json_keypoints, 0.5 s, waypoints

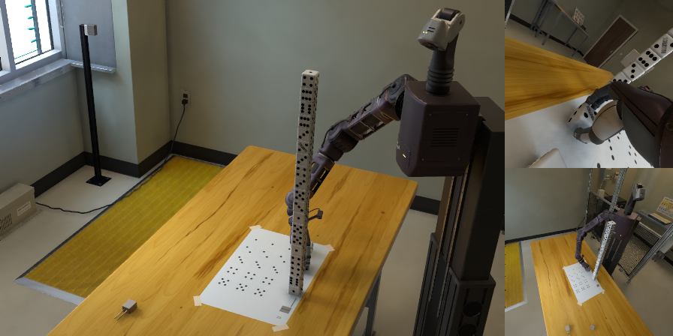R 345 -134 27, 1 28 -96, 1 96 28, 35, tips 13 14 104, 20 62 106, 5 62 105, -8 34 55, -18 33 50. Base. Camera 661 1537 1261, -7 -88 -47, -100 7 2
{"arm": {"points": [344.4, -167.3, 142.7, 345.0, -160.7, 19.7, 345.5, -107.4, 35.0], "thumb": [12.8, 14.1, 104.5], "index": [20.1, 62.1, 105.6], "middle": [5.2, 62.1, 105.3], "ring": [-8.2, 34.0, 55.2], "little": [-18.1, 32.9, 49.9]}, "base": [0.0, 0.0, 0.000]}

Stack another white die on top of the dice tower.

{"arm": {"points": [344.4, -167.6, 169.0, 344.9, -153.0, 48.3, 345.3, -115.7, 59.1], "thumb": [14.0, 31.1, 101.2], "index": [19.1, 54.2, 104.4], "middle": [5.3, 53.0, 103.2], "ring": [-8.2, 33.9, 50.7], "little": [-16.7, 33.0, 46.8]}}
